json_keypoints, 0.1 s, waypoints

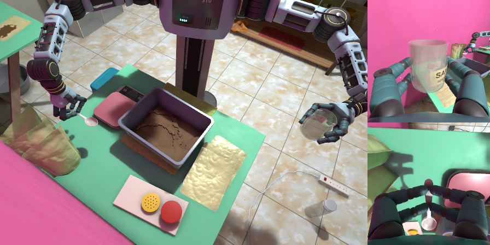R 530 -415 103, 5 12 -99, -93 36 -1, 3, tips 19 -9 108, 19 10 108, -19 9 108, -19 -9 108. L 563 420 300, 58 -81 -3, -81 -58 0, 56, tips 19 35 131, 19 -38 131, -19 -39 131, -19 37 131. Base. Camera 965 55 828, -55 -4 -84, -15 99 5
{"right": {"points": [523.7, -428.6, 221.6, 540.7, -418.7, 102.7, 519.4, -410.4, 102.5], "thumb": [18.6, -9.5, 107.8], "index": [18.6, 9.5, 107.8], "middle": [-18.6, 8.6, 107.5], "ring": [-18.6, -8.7, 107.6]}, "left": {"points": [493.1, 517.0, 304.2, 532.3, 397.3, 300.5, 594.3, 442.0, 300.3], "thumb": [18.6, 35.1, 130.7], "index": [18.6, -37.5, 131.2], "middle": [-18.6, -39.0, 131.3], "ring": [-18.6, 36.8, 131.1]}, "base": [0.0, 0.0, 0.000]}

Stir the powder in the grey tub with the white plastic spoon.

{"right": {"points": [528.8, -394.5, 298.9, 543.1, -373.8, 181.2, 528.4, -360.5, 183.4], "thumb": [18.6, -5.8, 105.2], "index": [18.6, 3.6, 103.9], "middle": [-18.6, 3.7, 103.5], "ring": [-18.6, -3.8, 103.7]}, "left": {"points": [493.8, 516.4, 304.3, 538.9, 401.0, 300.7, 588.9, 437.0, 300.5], "thumb": [18.6, 6.0, 122.1], "index": [18.6, 9.5, 112.5], "middle": [-18.6, 10.0, 112.4], "ring": [-18.6, -8.9, 112.3]}, "base": [-0.3, -0.1, 0.000]}
